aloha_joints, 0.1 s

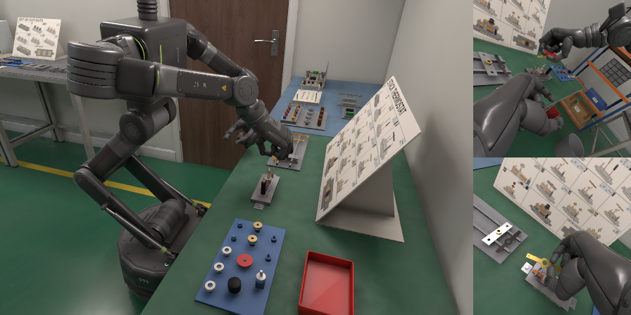R joints 111 60 -117 107 75 -45 49, 519 -251 81, -7 14 -99, 99 15 -5, 0, tips 17 35 106, 19 55 108, 6 44 68, -10 41 61, -21 40 55. L joints 53 27 -80 104 75 -10 60, 368 -153 70, -42 -88 -21, -90 43 0, 19, tips 15 -23 125, 15 -71 125, 6 -44 74, -10 -40 66, -21 -39 60. Torso joints 253. Base. Camera 628 -962 491, -25 83 -50, 95 30 1
[0.922, 0.471, -1.396, 1.822, 1.312, -0.167, 1.039, 0.20, 0.015, -0.023, 0.125, 0.015, -0.071, 0.125, 0.006, -0.044, 0.074, -0.010, -0.040, 0.066, -0.021, -0.039, 0.060, 1.932, 1.045, -2.040, 1.861, 1.311, -0.780, 0.849, 0.00, 0.017, 0.035, 0.106, 0.019, 0.055, 0.108, 0.006, 0.044, 0.068, -0.010, 0.041, 0.061, -0.021, 0.040, 0.055, 0.253, 0.000, 0.000, 0.000]

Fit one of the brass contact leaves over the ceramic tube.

[0.923, 0.472, -1.398, 1.821, 1.313, -0.165, 1.037, 0.21, 0.015, -0.023, 0.125, 0.014, -0.071, 0.125, 0.006, -0.044, 0.075, -0.010, -0.041, 0.066, -0.021, -0.039, 0.060, 1.939, 1.106, -2.052, 1.907, 1.187, -0.840, 1.096, 0.01, 0.018, 0.038, 0.105, 0.019, 0.053, 0.107, 0.006, 0.044, 0.069, -0.010, 0.041, 0.061, -0.021, 0.040, 0.055, 0.253, 0.000, 0.000, 0.000]
